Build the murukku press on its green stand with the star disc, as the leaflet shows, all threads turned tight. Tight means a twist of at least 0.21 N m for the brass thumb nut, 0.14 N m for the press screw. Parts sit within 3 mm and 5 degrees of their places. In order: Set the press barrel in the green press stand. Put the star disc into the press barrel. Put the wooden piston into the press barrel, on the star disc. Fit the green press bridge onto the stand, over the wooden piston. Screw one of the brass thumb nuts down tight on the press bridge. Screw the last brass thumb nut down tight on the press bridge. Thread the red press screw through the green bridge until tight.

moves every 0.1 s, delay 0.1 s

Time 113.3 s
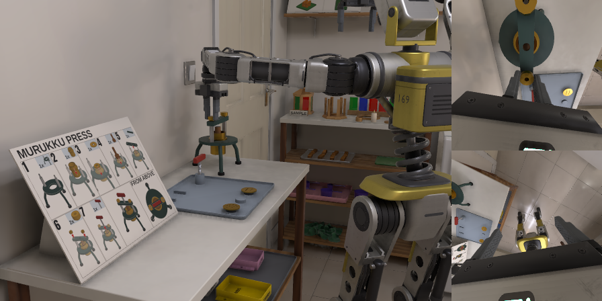C513 R615498684500600500596500528110e674463649 L489573673500600500565500424026e504523602

L500500500500557501500
L500500500500557501500
L500500500500556500500
L500500500500556500500
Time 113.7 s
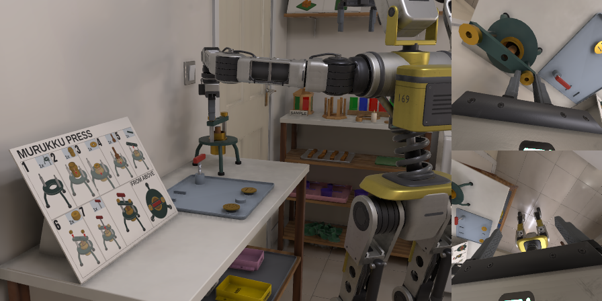C513 R615498684500600500596500528110e674463649 L489573673500600500488500401026e504523603

L500500500500557500500e501497499
L500501500500557500500
L500501500500556501500
L500501500500556501500
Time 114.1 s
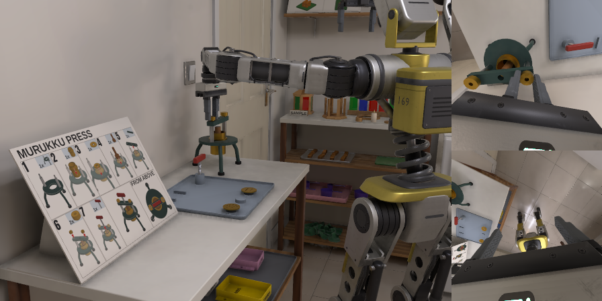C513 R615497684500600500596500528110e674464649 L489573673500600500418500442026e504523603

L500500500500557500500
L500500500500557500500
L500500500500557500500
L500500500500557500500
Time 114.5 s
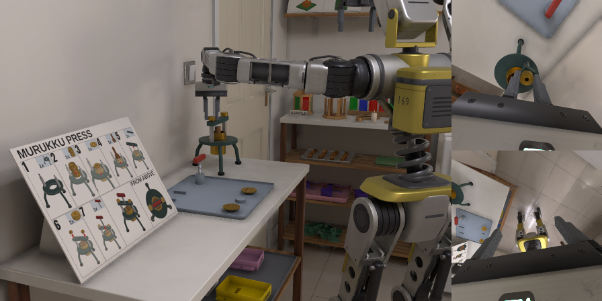C513 R615498684500600500596500528110e674464649 L489573673500600500403500523026e504523603

L500501500500556500500e500498499
L500501500500556500500
L500501500500557500500
L500501500500557500500
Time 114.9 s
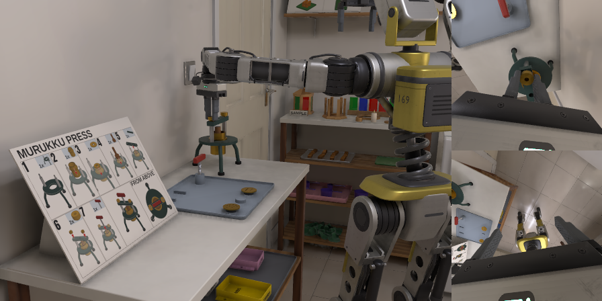C513 R615498684500600500596500528110e674463649 L489573673500600500451500587026e504523603

L500501500500556500500
L500501500501556500500
L500501500501557500500
L500501500500557501500
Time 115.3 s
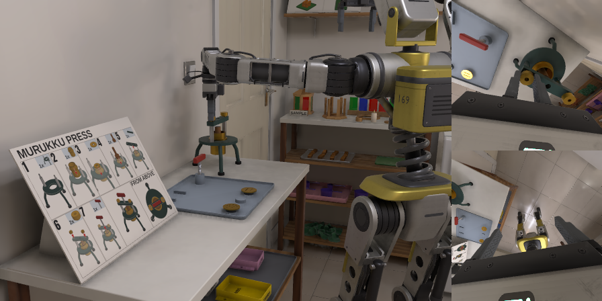C513 R615498684500600500596500528110e674463649 L489573673500600500532500595026e504524603

L500501500500557501500e500497500
L500501500500553500500
L500501500500533500500
L500500500500512500500
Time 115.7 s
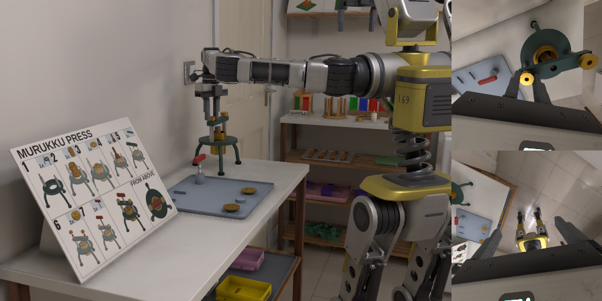C513 R615498684500600500596500528110e674463649 L489573673500600500586500552025e504523602

hold
hold
L500500500500492500510
L500500500500482500509
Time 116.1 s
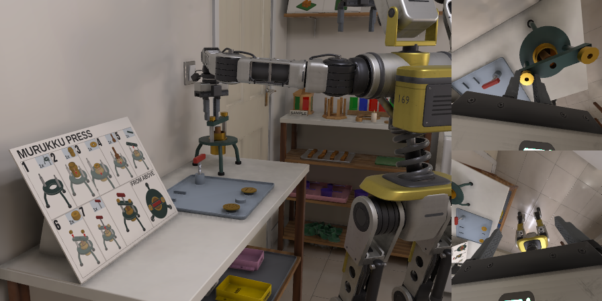C513 R615498684500600500596500528110e674463649 L489573673500600500584500554035e504523602

L500500500500466500500
L500500500500452500500
L500500500500445499500
L500500500500444499500
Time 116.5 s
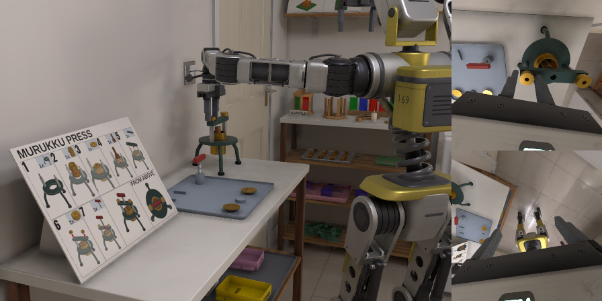C513 R615498684500600500596500528110e674463649 L489573673500600500536500593034e504524602

L500500500500443500500
L500500500500443500500e500497501
L500500500500444500500
L500500500500444500500
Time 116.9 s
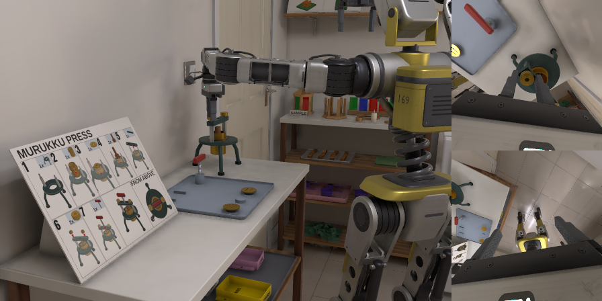C513 R615498684500600500596500528110e674463649 L489573673500600500455500589034e504523602

L500500500500444500500
L500500500500443500500
L500500500500443500500
L500500500500444499500e500498500
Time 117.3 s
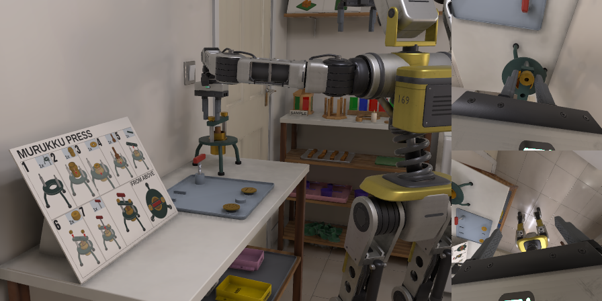C513 R615498684500600500596500528110e674463649 L489573673500600500403500526034e504523603

L500500500501444500500
L500500500500443500500
L500500500500443500500
L500500501500444500500
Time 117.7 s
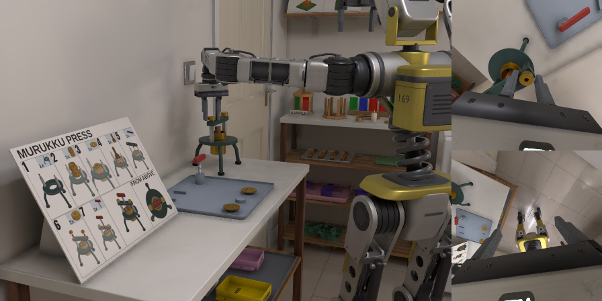C513 R615498684500600500596500528110e674463649 L489573673500600500416500446034e504523603

L501500500500444500500e500498501
L500500500500443499500
L500499500500443500500
L500500500500444500500
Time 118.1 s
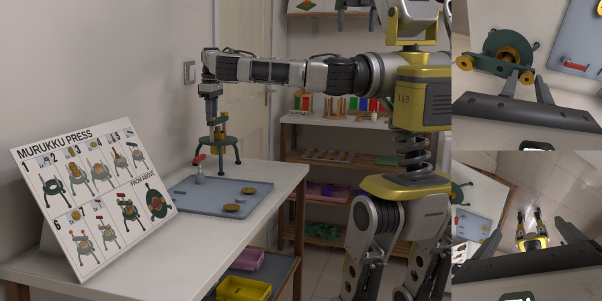C513 R615498684500600500596500528110e674463649 L489573673500600500484500401034e504523603

L500500500500444500500
L500500500500443500500e501497498
L500500500500443500500
L500500500500444499500
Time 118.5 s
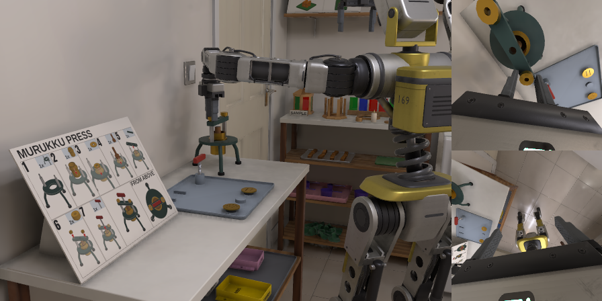C513 R615498684500600500596500528110e674464649 L489573673499600500563500422034e504522602

L500500500500444499500
L500500500500449500479
L500500500500474500500
L500500500500504500500
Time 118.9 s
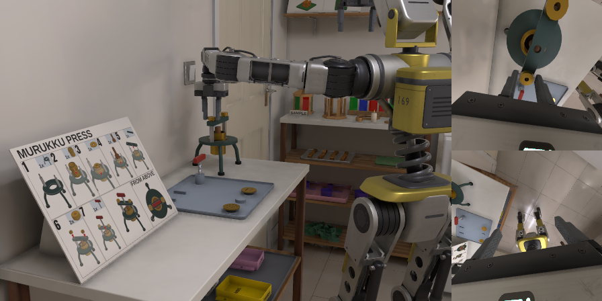C513 R615498684500600500596500528110e674464649 L489573673500600500597500476034e504522603

L500500500500530500500
L500500500500545500500
L500501500500550500500
L500501500500551500500e500498500
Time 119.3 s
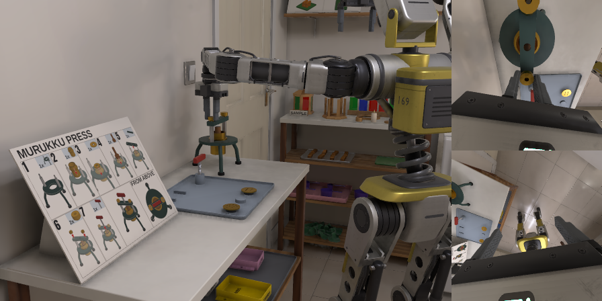C513 R615498684500600500596500528110e674464649 L489573673500600500569500427026e504523603

L500501500500551500500
L500501500500551501500
L500501500500552501500
L500501500500552500500
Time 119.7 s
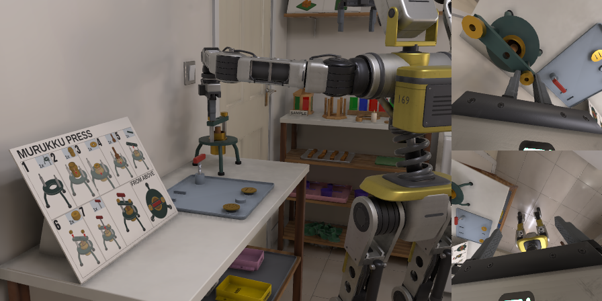C513 R615498684500600500596500528110e674463649 L489573673500600500500500400026e504523603

L500501500500551500500
L500501500500551500500
L500501500500552500500
L500501500500552500500e500498500
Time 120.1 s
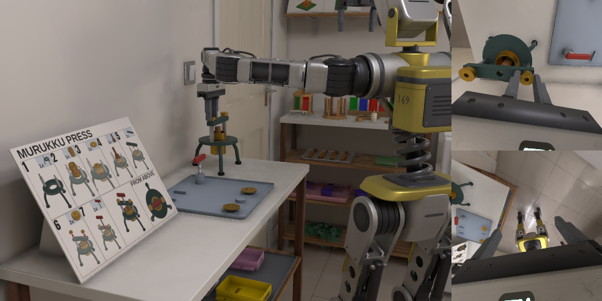C513 R615498684500600500596500528110e674464649 L489573673500600500431500428026e504523603

L500501500500551500500
L500501500500551500500
L500501500500552500500
L500501500500548500500
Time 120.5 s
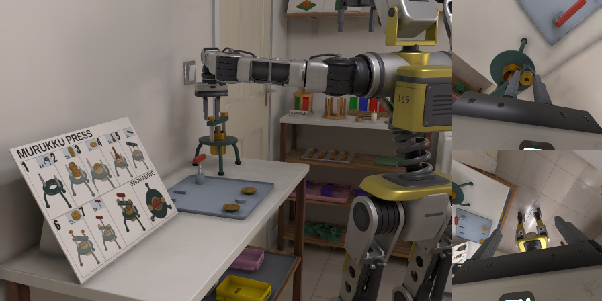C513 R615498684500600500596500528110e674463649 L489573673500600500400500495026e504523603

L500501500500530500500
L500501500500512500500
hold
hold
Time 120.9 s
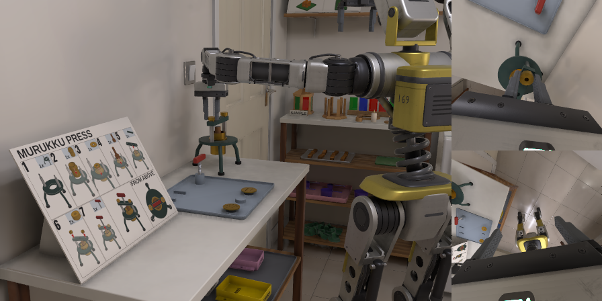C513 R615498684500600500596500528110e674463649 L489573673500600500403500523026e504523603

L500501500501516500500
L500501500501532500500
L500501500500539500500
L500501500500540501500
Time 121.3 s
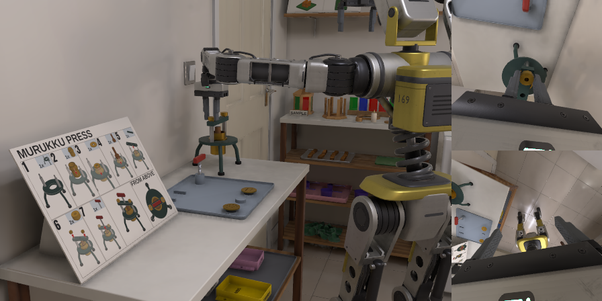C513 R615498684500600500596500528110e674463649 L489573673500600500418500557026e504524603

L500501500500541501500e500498501
L500501500500539500500
L501500500500525500500
hold
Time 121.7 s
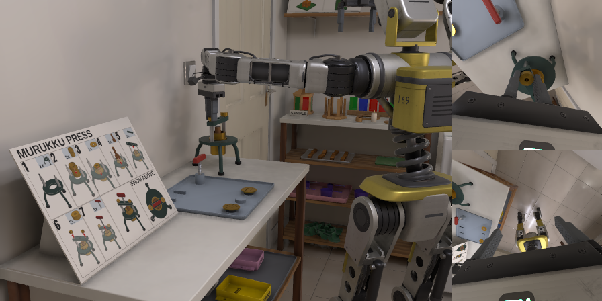C513 R615498685500600500596500528110e674464649 L489574673500600500456500590027e504523602

L500500500
hold
L500500500500502500500
L500500500500511500500
L500500500500519500500
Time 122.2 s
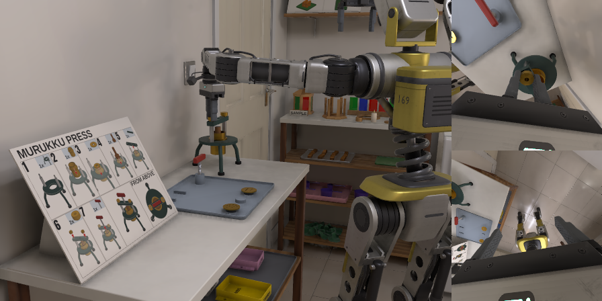C513 R615498684500600500596500528110e674464649 L489574673500600500460500592026e504523602

L500500500500515500500
hold
hold
L500500500500513500500
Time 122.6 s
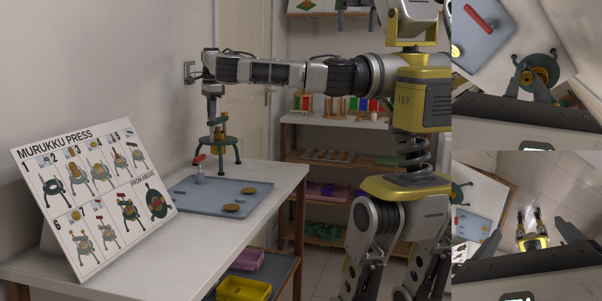C513 R615498684500600500596500528110e674464649 L489574673500600500475500597025e504523603

L500500500500525500500
L500500500500530500500
L501500500500529500500
L500500500500519500500
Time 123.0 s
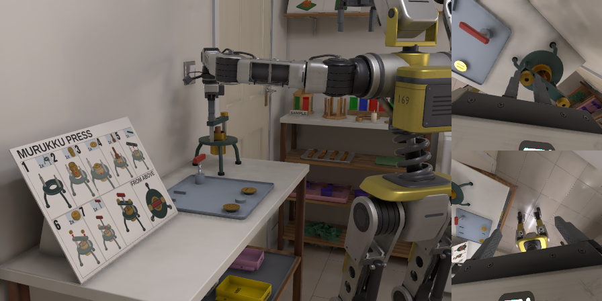C513 R615498684500600500596500528110e674464649 L489574673500600500507500600027e504524603

L500500500
hold
hold
L500500500500501500510
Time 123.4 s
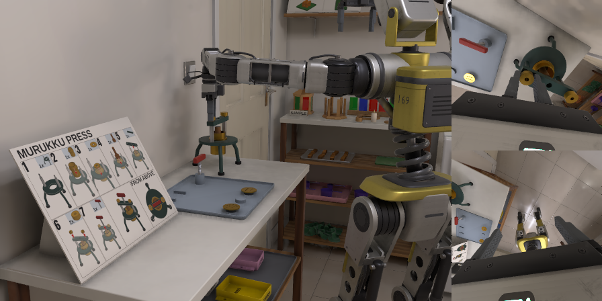C513 R615498684500600500596500528110e674464649 L489574673500600500518500598027e504524603

L500500500500501500509
hold
hold
L500500500500487500500
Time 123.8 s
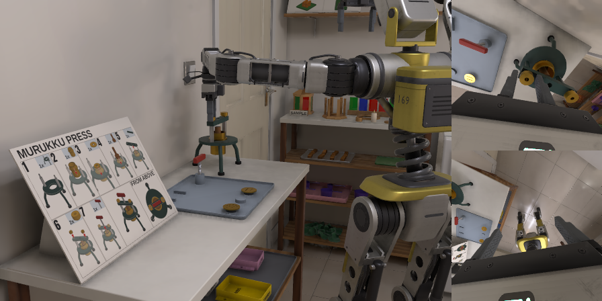C513 R615498684500600500596500528110e674464649 L489574673500600500519500598036e504524603

L500500500500465500500
L500495499500460500500e500495499
L500487499500474500500
L499479495500484500500
